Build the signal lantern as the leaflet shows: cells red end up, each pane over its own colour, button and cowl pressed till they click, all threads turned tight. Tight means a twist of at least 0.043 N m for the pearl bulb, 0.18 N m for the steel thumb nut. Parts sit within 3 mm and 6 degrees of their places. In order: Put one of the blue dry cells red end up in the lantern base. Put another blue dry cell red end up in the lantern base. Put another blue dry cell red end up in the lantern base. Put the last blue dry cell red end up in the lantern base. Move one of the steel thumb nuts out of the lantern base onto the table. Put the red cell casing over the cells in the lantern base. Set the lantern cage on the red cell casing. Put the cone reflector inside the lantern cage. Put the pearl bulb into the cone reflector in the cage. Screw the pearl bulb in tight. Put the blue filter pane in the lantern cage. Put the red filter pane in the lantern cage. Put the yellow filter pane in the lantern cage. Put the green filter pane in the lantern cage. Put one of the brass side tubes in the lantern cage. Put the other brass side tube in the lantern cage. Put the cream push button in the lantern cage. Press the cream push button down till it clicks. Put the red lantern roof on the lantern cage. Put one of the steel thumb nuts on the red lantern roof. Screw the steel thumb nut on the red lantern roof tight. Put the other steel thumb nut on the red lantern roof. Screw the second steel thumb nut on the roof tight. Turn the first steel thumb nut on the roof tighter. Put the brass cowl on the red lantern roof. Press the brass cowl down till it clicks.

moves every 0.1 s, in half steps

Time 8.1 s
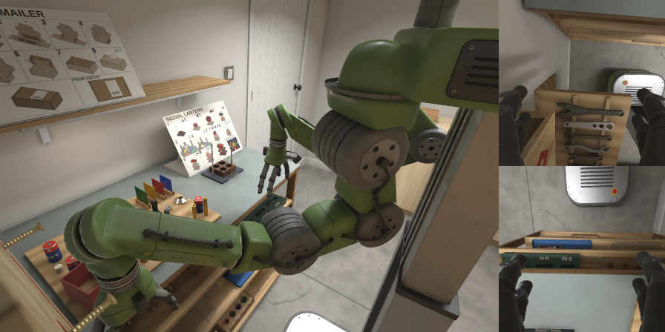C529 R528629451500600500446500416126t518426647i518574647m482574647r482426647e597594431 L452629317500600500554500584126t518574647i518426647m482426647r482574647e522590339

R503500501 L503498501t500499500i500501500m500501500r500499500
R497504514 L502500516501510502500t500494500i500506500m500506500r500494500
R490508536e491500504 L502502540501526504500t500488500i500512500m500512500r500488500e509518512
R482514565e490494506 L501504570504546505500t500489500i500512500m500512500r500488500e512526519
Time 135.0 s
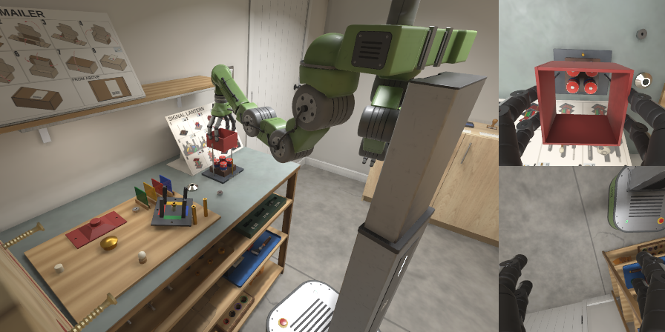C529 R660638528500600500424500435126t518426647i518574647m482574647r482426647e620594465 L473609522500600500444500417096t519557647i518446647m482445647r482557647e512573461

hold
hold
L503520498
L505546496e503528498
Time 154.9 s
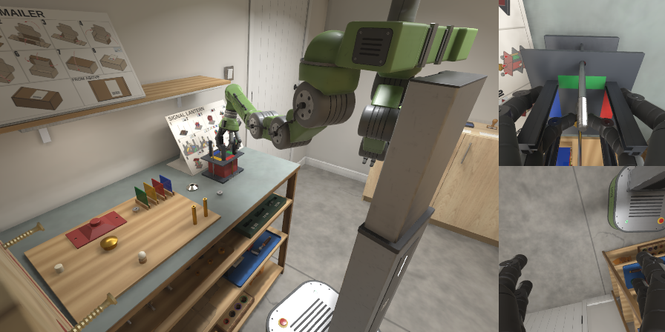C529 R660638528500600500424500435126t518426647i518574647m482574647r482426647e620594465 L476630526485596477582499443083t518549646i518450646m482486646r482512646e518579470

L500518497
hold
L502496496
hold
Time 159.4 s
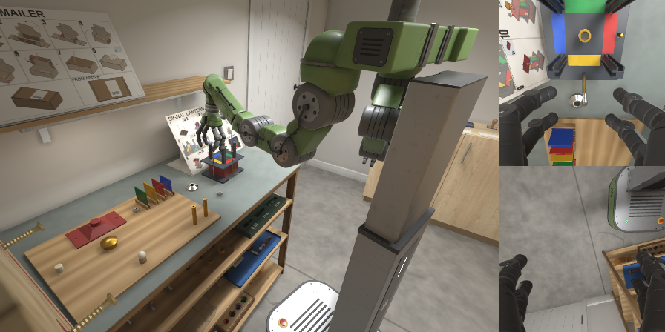C529 R659638528500600500424500435126t518426647i518574647m482574647r482426647e620594465 L460618505492599490581500441065t518544646i518463646m482463646r482537646e510580454

L450572442508500494500t500492500i500504500m500504500r500496500
L452574444508500494500t500499500
L454578444509500495500t500494499i500512498m500512498r500487498
L457576447509500495500t500498500i500501500m500501500r500499500
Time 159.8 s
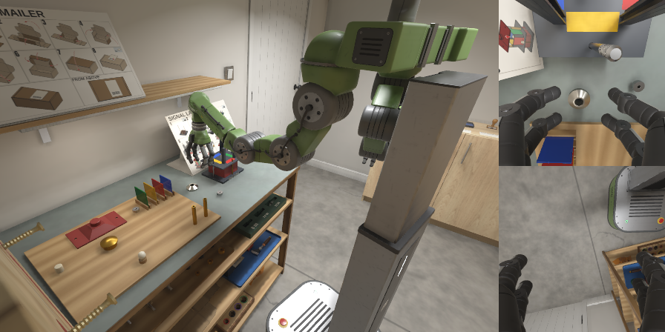C529 R659638528500600500424500435126t518426647i518574647m482574647r482426647e620594465 L450633494497600495581500441054t518538646i518468646m482468646r482532646e505592445

L461570452508498497500t500495500
L467560460506498498500t500497501
L478546474504500499500
L489534486
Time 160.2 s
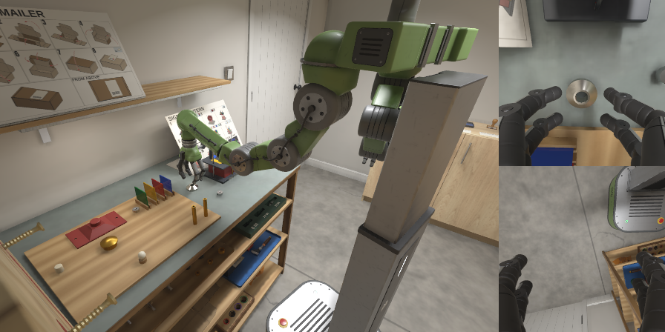C529 R659638528500600500424500435126t518426647i518574647m482574647r482426647e620594465 L443647486500600500581500441050t518533647i518468646m482468646r482532646e503598440

L497516492502500499500
hold
L502498499
hold
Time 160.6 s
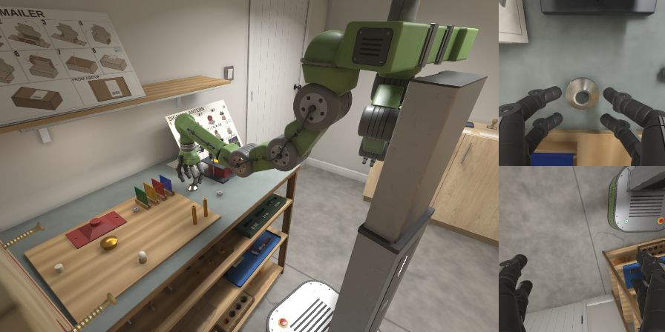C529 R659638528500600500424500435126t518426647i518574647m482574647r482426647e620594465 L442649486500600500581500441050t518533647i518468646m482468646r482533646e502599439

L502502499e498514504
L503516500e501518502
L506532501498498501500e506516501
L504536502
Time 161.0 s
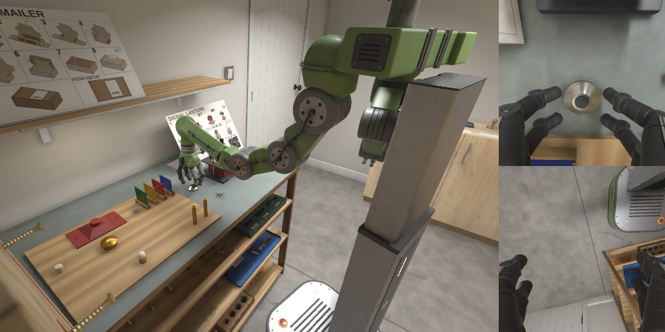C529 R659638528500600500424500435126t518426647i518574647m482574647r482426647e620595465 L442652486500600500581500442050t518533647i518468646m482468646r482533646e503602439

L504536499
L502520499
hold
hold
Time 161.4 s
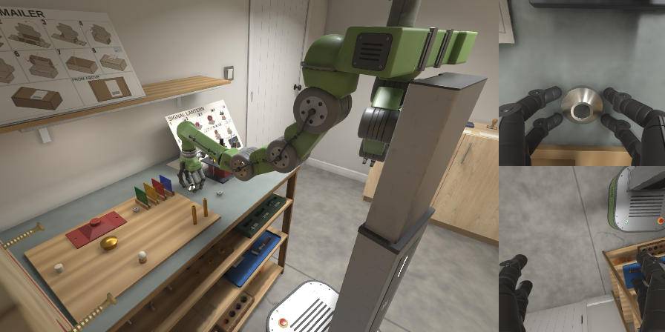C529 R660638528500600500424500435126t518426647i518574647m482574647r482426647e620595465 L443657486500600500582500442049t518533647i518468646m482468646r482533646e503603439

hold
Lt500497499i500502500m500502500r500498500
Lt500491499i500508500m500508500r500492500
Lt500488500i500511500m500512500r500488500
Lt500490500i500511500m500511500
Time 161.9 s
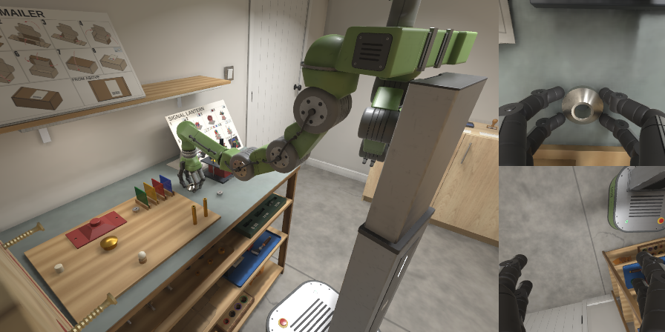C529 R660638528500600500424500435126t518426647i518574647m482574647r482426647e620595465 L442657486500600500582500442037t518525646i518473646m482473646r482529646e503603439

Lt500496500i500504500m500504500r500494500
Li500503499m500504499r500497499
Lt500494498i500509497m500511497r500491497
Lt500489496i500516495m500517494r500485495
Li500516495m500517494r500484495
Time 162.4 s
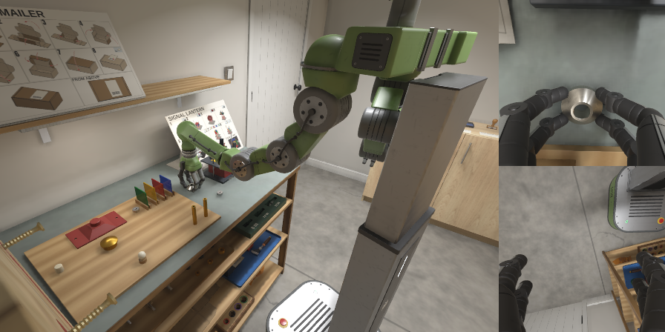C529 R660638528500600500424500435126t518426647i518574647m482574647r482426647e620595465 L443657486500600500582500442031t519523646i518477646m482476646r482525646e503603439

Lm500516495
hold
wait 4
L503494498
L503482498
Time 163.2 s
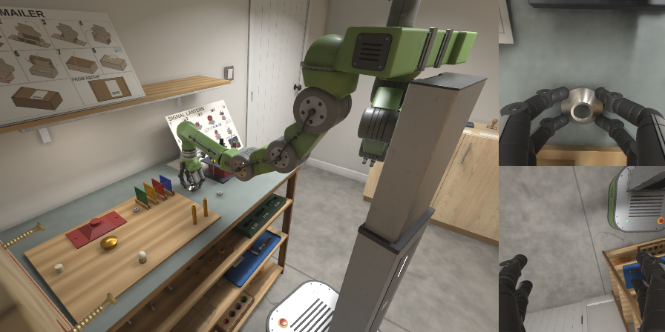C529 R659638528500600500424500435126t518426647i518574647m482574647r482426647e620595465 L443656486500600500582500442030t519522646i518477646m482477646r482524646e503603439

L502466503
L506452508
L515434516502500499500
L521416527
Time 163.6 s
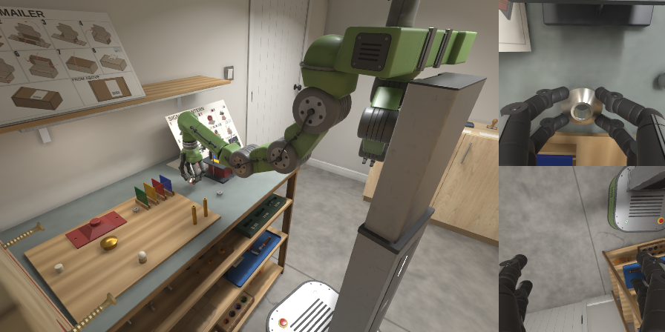C529 R659638528500600500424500435126t518426647i518574647m482574647r482426647e620595465 L444645489500600500582500442030t519522646i518477646m482477646r482524646e503600440

L524406534502500499500
L525402536502500499500
L527400538
L528402539502500499500
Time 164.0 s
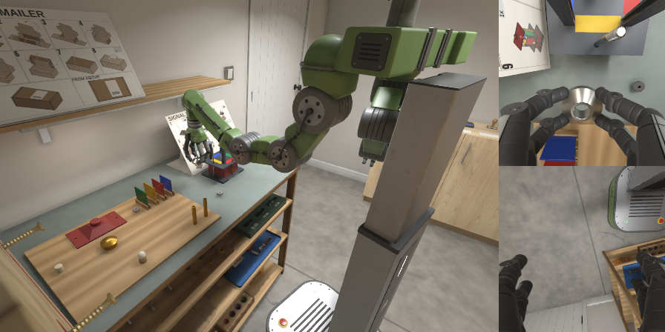C529 R659638528500600500424500435126t518426647i518574647m482574647r482426647e620595465 L449625496500600501582501442030t519522646i518477646m482477646r482524646e503591445

L532406541
L535412542
L541430547
L548452552500498500500
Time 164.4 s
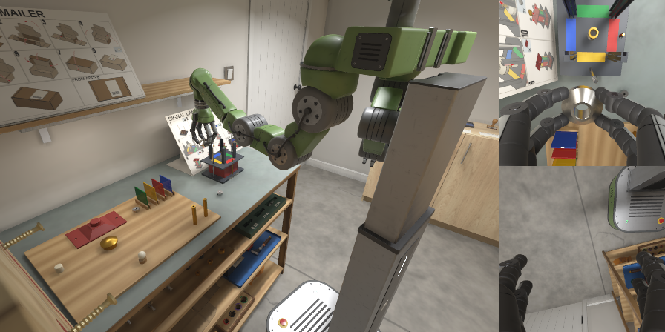C529 R659638528500600500424500435126t518426647i518574647m482574647r482426647e620595465 L457610506501600502582501442030t519522646i518477646m482477646r482524646e504577451

L559480560
L566500566498498501500
L566518563
L558524552498500501500
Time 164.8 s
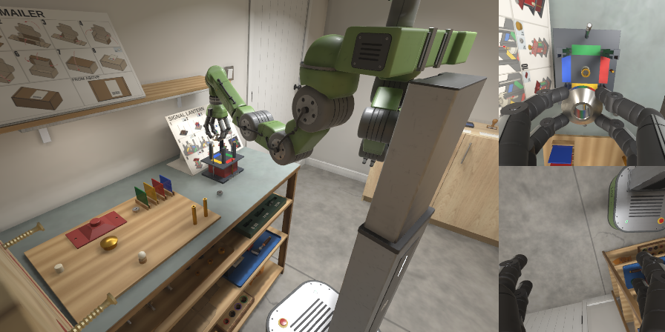C529 R660638528500600500424500435126t518426647i518574647m482574647r482426647e620595465 L470610519500600500582500443030t519522646i518477646m482477646r482524646e510575458

L537530532
L517528512
L504518499
hold
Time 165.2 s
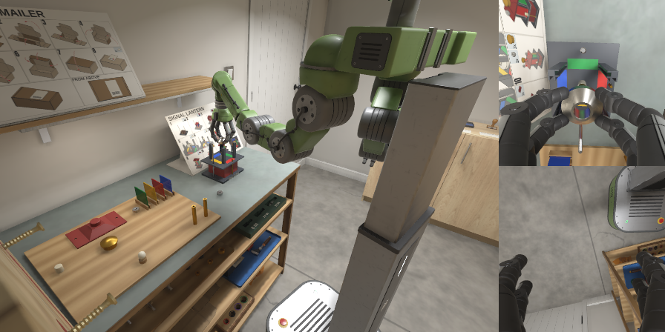C529 R660638528500600500424500435126t518426647i518574647m482574647r482426647e620595465 L473615522500600500582500443030t519522646i518477646m482477646r482524646e512580461

L500500497
hold
hold
L500512497
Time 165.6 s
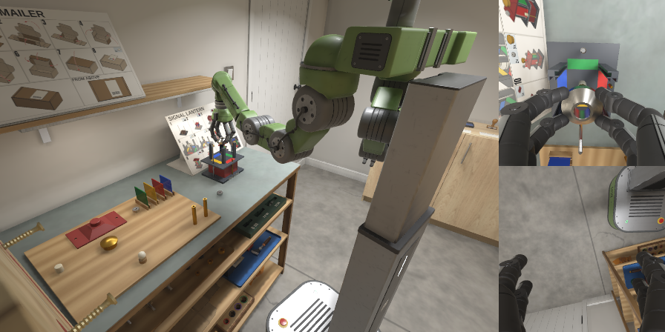C529 R660638528500600500424500435126t518426647i518574647m482574647r482426647e620595465 L473615522500600500582500443030t519522646i518477646m482477646r482524646e512580461

L500530497t499489496i501514495m501515495r501486496e500516500
L500542497e505518496
L500542497e504516495
L500536497500500500500
